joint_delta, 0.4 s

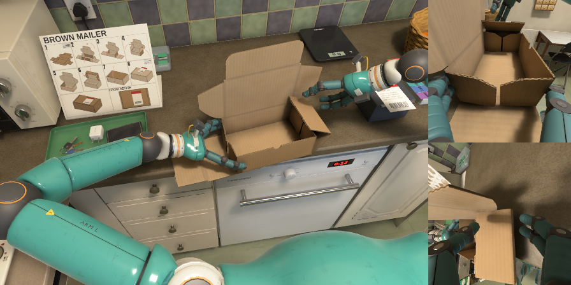R joints 120 94 -78 118 -63 44 -40, 527 -154 1058, 41 63 -66, 12 -76 -64, 66, tips 0 -43 146, 12 41 147, -12 41 146. L joints 136 91 -124 122 14 28 161, 461 100 994, 16 -92 -35, -99 -16 -1, 126, tips 0 78 143, 12 -80 142, -12 -80 142. Torso joints 392. Base. Camera -15 183 1617, 62 -5 -79, -14 -99 -5

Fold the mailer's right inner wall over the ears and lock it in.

R523462450521440448574491t500507499i500494500m500494500 L500500500500500501499500t500501499i500499499m500499499 B500500500
